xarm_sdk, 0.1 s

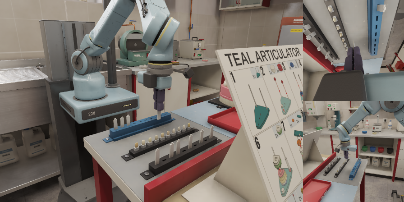R 599 -9 96, 0 0 -100, -100 0 0, 2. Base. Camera 997 -347 283, -75 58 -32, 61 79 1
arm.set_servo_cartesian([599.0, -9.4, 96.3, 179.8, 0.0, -90.2])
arm.set_gripper_position(23)
base.move(0.0, 0.0, 0.0)

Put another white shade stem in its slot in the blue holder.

arm.set_servo_cartesian([560.6, -32.1, 96.3, 179.5, -0.1, -90.3])
arm.set_gripper_position(0)
